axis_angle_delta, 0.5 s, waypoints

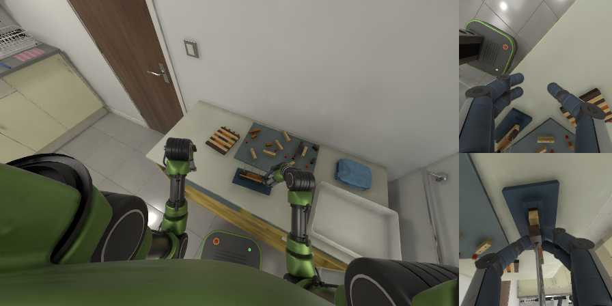R 444 -100 91, 6 43 -90, -98 18 2, 11, tips 0 -14 145, 12 14 147, -12 16 146. L 414 268 156, 0 0 -100, 92 39 0, 35, tips 0 27 146, 12 -25 147, -12 -26 147. Base. Camera 101 15 801, 53 11 -84, 21 -98 0

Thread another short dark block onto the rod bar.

right position: 0.0 0.0 -1.4; gripper: 0.0; thumb: 0.0 0.5 -0.2; index: 0.0 -0.4 -0.2; middle: 0.0 -0.2 -0.1
left position: 0.0 0.0 0.0; gripper: 3.5; thumb: 0.0 0.1 0.0; index: 0.0 0.0 0.0; middle: 0.0 0.0 0.0
base: 0.0 0.0 0.0
